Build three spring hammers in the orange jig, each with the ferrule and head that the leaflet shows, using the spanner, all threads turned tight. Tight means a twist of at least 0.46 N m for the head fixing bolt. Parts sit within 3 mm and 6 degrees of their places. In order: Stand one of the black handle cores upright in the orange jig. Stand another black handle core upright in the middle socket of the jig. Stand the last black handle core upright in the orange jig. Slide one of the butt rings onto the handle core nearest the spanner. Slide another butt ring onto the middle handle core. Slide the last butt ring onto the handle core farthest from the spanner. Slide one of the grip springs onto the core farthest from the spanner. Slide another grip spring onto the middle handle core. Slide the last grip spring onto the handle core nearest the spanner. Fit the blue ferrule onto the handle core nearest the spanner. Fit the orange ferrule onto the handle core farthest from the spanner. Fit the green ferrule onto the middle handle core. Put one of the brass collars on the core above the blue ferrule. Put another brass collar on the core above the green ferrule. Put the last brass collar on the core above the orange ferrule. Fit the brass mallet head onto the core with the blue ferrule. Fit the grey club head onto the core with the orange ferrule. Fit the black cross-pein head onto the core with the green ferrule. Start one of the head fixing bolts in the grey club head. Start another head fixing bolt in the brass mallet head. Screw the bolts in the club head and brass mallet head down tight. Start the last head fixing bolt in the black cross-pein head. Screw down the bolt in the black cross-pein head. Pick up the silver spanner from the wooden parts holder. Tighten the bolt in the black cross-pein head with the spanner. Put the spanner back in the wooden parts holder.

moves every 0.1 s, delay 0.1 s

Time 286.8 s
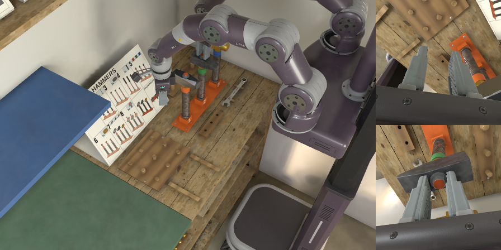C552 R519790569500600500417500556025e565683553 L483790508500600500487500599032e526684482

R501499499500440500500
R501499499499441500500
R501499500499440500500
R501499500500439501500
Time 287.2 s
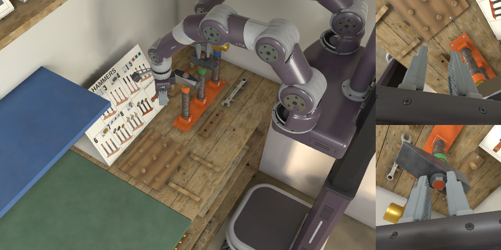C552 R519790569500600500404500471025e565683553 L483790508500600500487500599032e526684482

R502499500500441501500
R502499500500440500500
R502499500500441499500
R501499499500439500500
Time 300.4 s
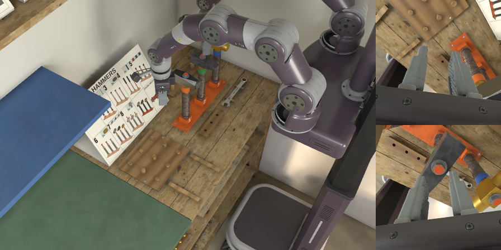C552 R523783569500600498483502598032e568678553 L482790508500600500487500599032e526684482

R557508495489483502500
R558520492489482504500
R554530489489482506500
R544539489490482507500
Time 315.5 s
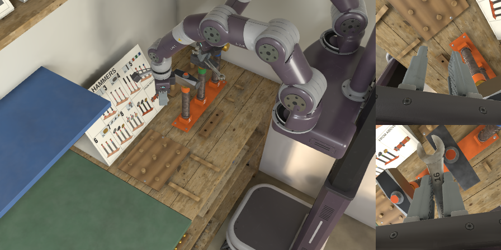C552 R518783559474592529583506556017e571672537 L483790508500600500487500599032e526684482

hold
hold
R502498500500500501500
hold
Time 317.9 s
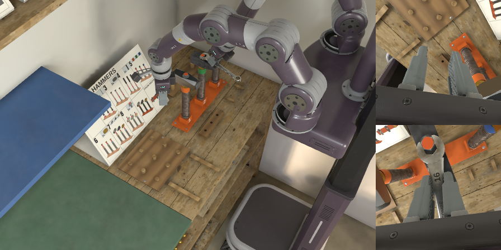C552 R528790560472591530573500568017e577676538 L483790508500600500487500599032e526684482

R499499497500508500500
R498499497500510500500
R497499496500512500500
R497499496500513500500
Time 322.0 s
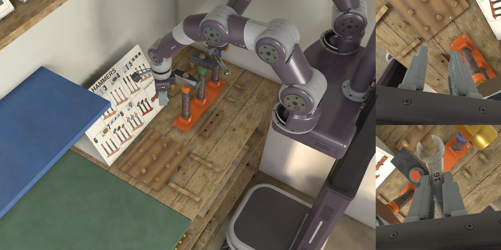C552 R529784573484592537592500539017e573672543 L483790508500600500487500599032e526684482

R508500530501496500500
R505499515
R502499504
hold
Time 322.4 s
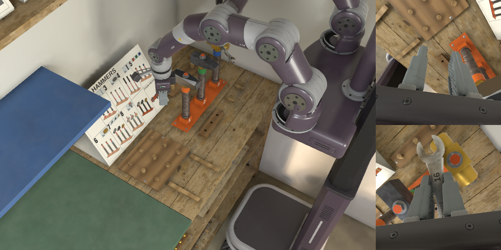C552 R532785587482592536589500545017e576673552 L483790508500600500487500599032e526684482

R501499499
hold
hold
R513502495
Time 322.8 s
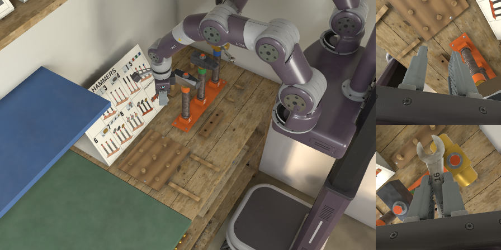C552 R532785587482591536589500545017e576673552 L483790508500600500487500599032e526684482

R524504490
R529504488
R529505488499500500500
R521508492
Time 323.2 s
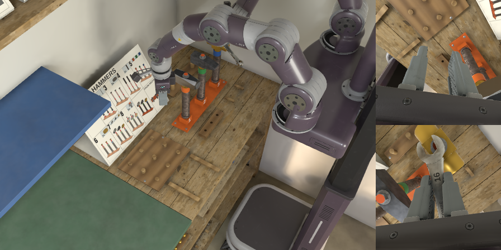C552 R541786583481591537589500545017e581673550 L483790508500600500487500599032e526684482

R512510498
R502508503500500500500
R496503506
R495500505500501500500
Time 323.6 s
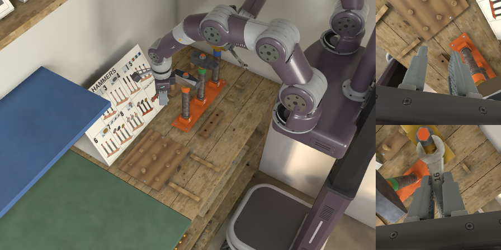C552 R544790583481591536589500545017e584676549 L483790508500600500487500599032e526684482

R496498503500502500500
R498498501500503500500
R498498501500503501500
hold
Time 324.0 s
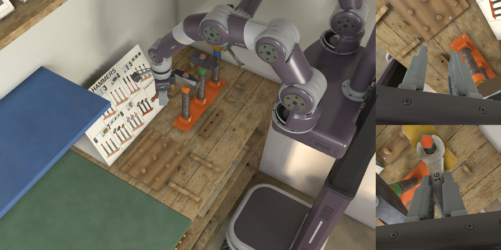C552 R542790584483592536591500542017e582676551 L483790508500600500487500599032e526684482

hold
hold
R499499500500503500500
R498499499500506500500
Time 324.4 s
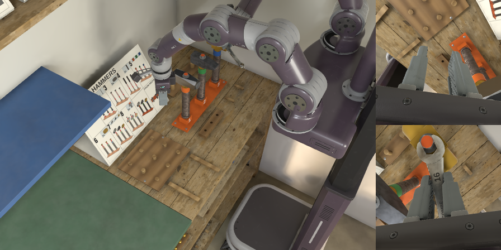C552 R542790584483592537591500541017e582676551 L483790508500600500487500599032e526684482

R497499498501509501500
R496499498500510501500
R495499498500512500500
R495499498500512500500
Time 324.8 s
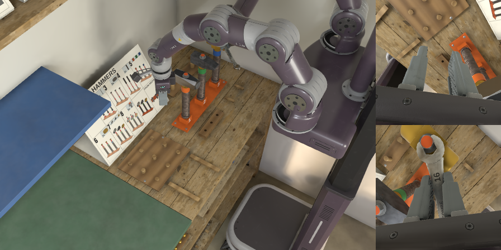C552 R540790583488591539596500529017e578676550 L483790508500600500487500599032e526684482

R495499499500513501500
R494499499500513501500e494506497 Le499500500
R494499499500513501500
R494499500500514501500
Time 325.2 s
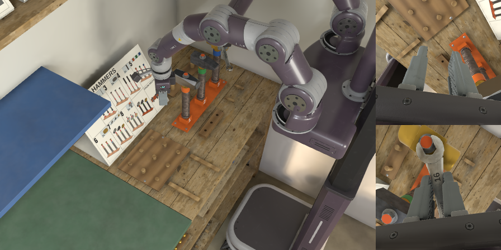C552 R538790583496591540599499512017e575678549 L483790508500600500487500599032e526684482

R494499500500514501500
R494499500501513501500
R496499500500509501500
hold
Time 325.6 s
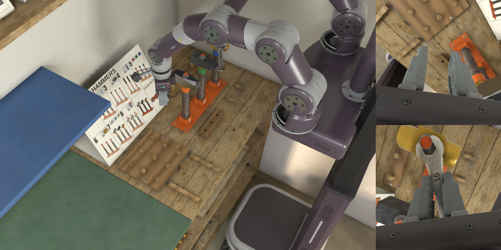C552 R536790582502591541600499495018e571680548 L483790508500600500487500599032e526684482

hold
R501499499500500501500
R503499497500498501500
R504499496500496501500
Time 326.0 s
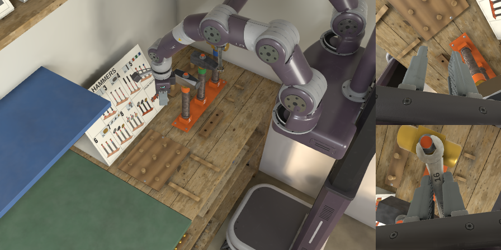C552 R536790582502591540600500496017e571680548 L483790508500600500487500599032e526684482

R505499496500495500500
R506498497500494500500
R505498497500495500500
R503499497
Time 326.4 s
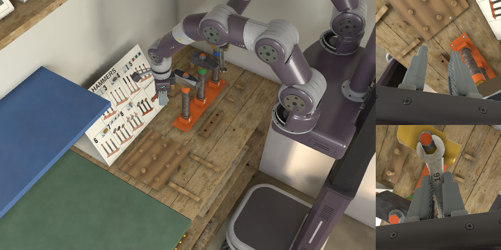C552 R537790581498591541600501503017e573679547 L483790508500600500487500599032e526684482

R502500497500501500500
R500499497500504500500
R499499496500505500500
hold
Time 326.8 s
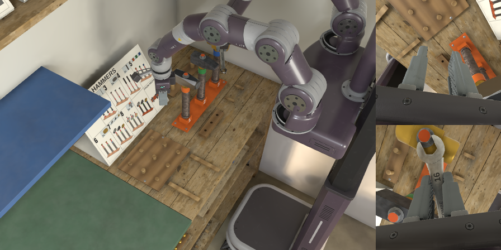C552 R537790580499591541600500501017e573678546 L483790508500600500487500599032e526684482

hold
hold
R511491498498509501500
R522484496496519503500
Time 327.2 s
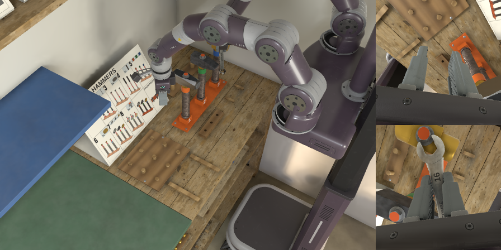C552 R538790579500591541600501498017e572679546 L483790508500600500487500599032e526684482

R538485492493533505500
R552492488491545505500
R558501486491552505500
R556509485492553504500
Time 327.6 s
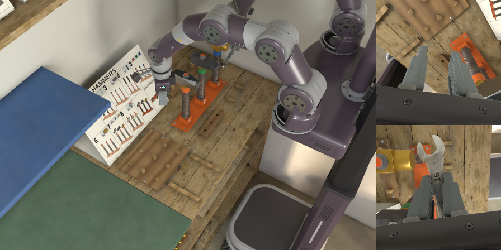C552 R554785575511596527585506447017e579671547 L483790508500600500487500599032e526684482

R552518485492553503500
R549526484493553503500
R542535485494553502500
R533541487494553501500
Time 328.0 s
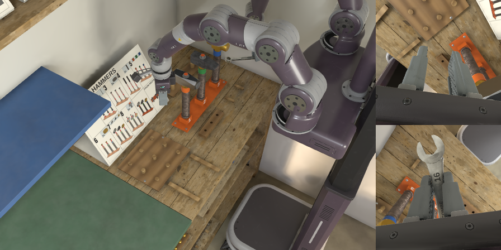C552 R575795569518598505523500403017e584672554 L483790508500600500487500599032e526684482

R520545490494553501500
R508549492495553500500
R494549497495552498500
R483548500495552498500
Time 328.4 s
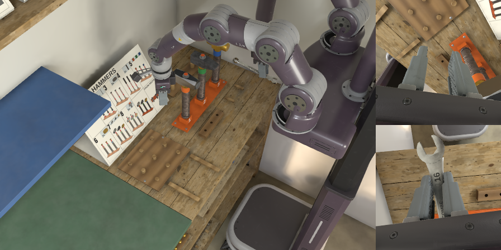C552 R582816565514598483447492416017e583689567 L483790508500600500487500599032e526684482

R474545504495552498500
R468541507494552498500
R462539510494553497500
R459537513493553496500
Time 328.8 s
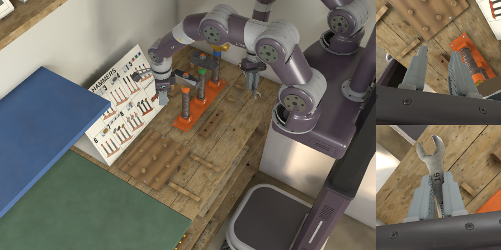C552 R570835567499595468403491478017e582711575 L483790508500600500487500599032e526684482

R459535515493550496500
R463533516494545497500
R475530511496532498500
R486525506498517500500
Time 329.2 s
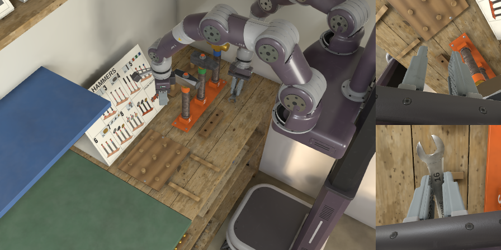C552 R555851573482592465411500546017e582731578 L483790508500600500487500599032e526684482

R494518502500506501500
R498512500
R499505500
hold
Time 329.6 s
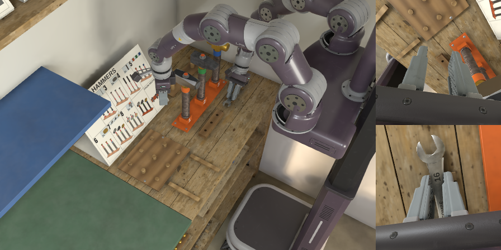C552 R553859574478591465416500554017e584741577 L483790508500600500487500599032e526684482

hold
R501498499500500500500
R501499499500500500515
hold
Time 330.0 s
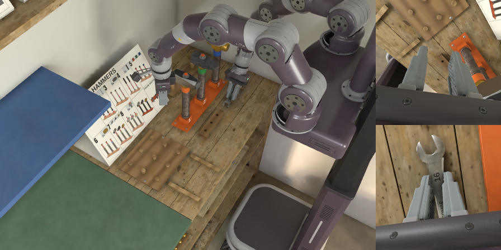C552 R552859574478591465416500554019e584742577 L483790508500600500487500599032e526684482

hold
hold
R500497499
R500491499
R502484499
